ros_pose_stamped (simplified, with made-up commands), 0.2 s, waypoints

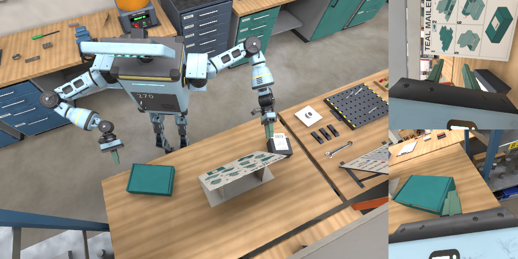R 453 -172 155, 80 36 -47, 40 -92 -1, 0. L 240 668 201, 94 11 -33, -33 -3 -94, 45. Base. Camera 766 335 1151, -49 -8 -87, -10 99 -4
right_pose: {position: {x: 0.4525, y: -0.1717, z: 0.1547}, orientation: {x: -0.841, y: -0.174, z: -0.501, w: 0.110}}
right_gripper: {position: 0.0000}
left_pose: {position: {x: 0.2398, y: 0.6678, z: 0.2006}, orientation: {x: -0.609, y: 0.543, z: -0.382, w: 0.433}}
left_gripper: {position: 0.0451}
base: {forward: 0.0000, left: 0.0000, turn_left: 0.000}

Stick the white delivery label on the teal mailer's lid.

right_pose: {position: {x: 0.4524, y: -0.1715, z: 0.1547}, orientation: {x: -0.841, y: -0.174, z: -0.501, w: 0.110}}
right_gripper: {position: 0.0003}
left_pose: {position: {x: 0.2019, y: 0.6989, z: 0.1827}, orientation: {x: -0.612, y: 0.546, z: -0.378, w: 0.430}}
base: {forward: 0.0001, left: 0.0000, turn_left: 0.000}
